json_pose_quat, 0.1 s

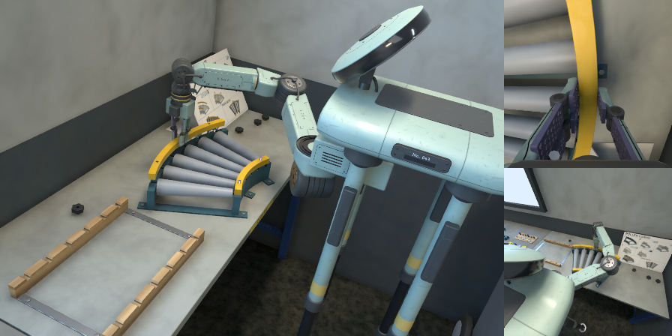R 735 -106 905, -1 0 -100, 100 0 -1, 23. Base. Camera 33 1082 1668, 28 -80 -53, -90 -41 14
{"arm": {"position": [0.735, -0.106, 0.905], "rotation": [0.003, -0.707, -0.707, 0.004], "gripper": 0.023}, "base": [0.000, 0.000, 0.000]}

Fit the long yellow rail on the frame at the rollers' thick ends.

{"arm": {"position": [0.735, -0.106, 0.901], "gripper": 0.012}}
